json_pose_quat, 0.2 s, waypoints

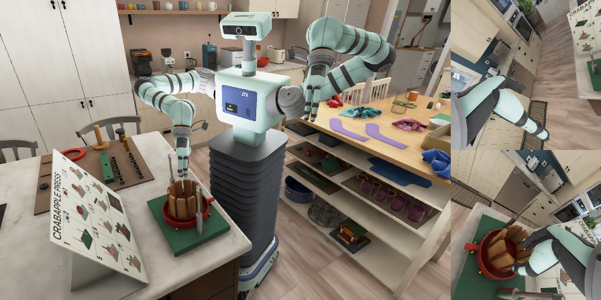R 464 60 170, 1 -1 -100, 79 62 0, 36, tips 12 15 104, 17 64 106, 4 64 105. L 312 392 422, 0 0 -100, -91 -42 0, 81, tips 13 10 103, 18 -89 104, 3 -90 105. Base. Camera 924 603 644, -68 -54 -49, -63 78 1
{"right": {"position": [0.464, 0.060, 0.170], "rotation": [0.005, 0.438, 0.899, -0.003], "gripper": 0.036, "thumb": [0.012, 0.015, 0.104], "index": [0.017, 0.064, 0.106], "middle": [0.004, 0.064, 0.105]}, "left": {"position": [0.312, 0.392, 0.422], "rotation": [0.002, 0.842, -0.540, 0.001], "gripper": 0.081, "thumb": [0.013, 0.010, 0.103], "index": [0.018, -0.089, 0.104], "middle": [0.003, -0.090, 0.105]}, "base": [0.000, 0.000, 0.000]}

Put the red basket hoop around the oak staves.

{"right": {"position": [0.467, 0.041, 0.218], "rotation": [0.005, 0.496, 0.869, -0.004], "gripper": 0.038, "thumb": [0.012, 0.014, 0.104], "index": [0.017, 0.065, 0.106]}, "left": {"position": [0.311, 0.392, 0.422]}, "base": [0.000, 0.000, 0.001]}
